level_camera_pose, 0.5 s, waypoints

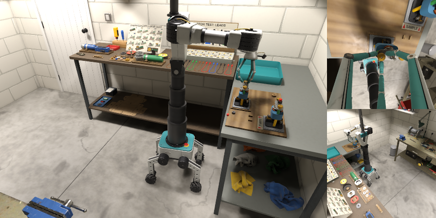R 540 647 1317, -10 96 -25, -68 -24 -69, 30, tips 0 -21 199, 18 11 199, -19 11 200. Base. Camera 1658, -1 54 84, 100 2 0
R635662579490596475432476431030t500500500i500500500m500500500 B500500500

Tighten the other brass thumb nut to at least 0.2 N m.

R635662579491596475433476430023t500504500i496498500m505497499
